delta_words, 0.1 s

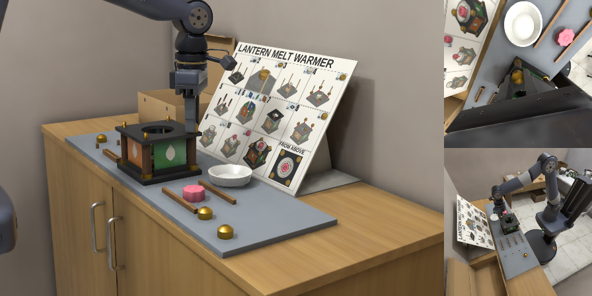R -60 290 1145, 0 100 0, -15 0 -99, 26. Base. Camera 414, 0 29 96, 100 -1 0

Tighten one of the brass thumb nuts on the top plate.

R right 0 cw 29 close 11 B500500500
